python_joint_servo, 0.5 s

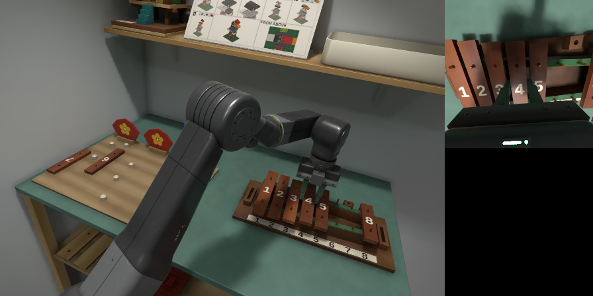R joints 23 47 52 1 81 -25, 617 -293 82, 0 0 -100, 4 -100 0, 33. Torso joints 264. Base. Camera -81 -255 606, 80 30 -51, 40 -91 9
arm.servo_j([0.394, 0.825, 0.912, 0.010, 1.406, -0.440])
arm.gripper.move(0.033)
torso.move(0.264)
base.move(0.000, 0.000, 0.000)

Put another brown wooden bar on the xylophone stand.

arm.servo_j([0.391, 0.820, 0.911, 0.009, 1.413, -0.437])
arm.gripper.move(0.048)
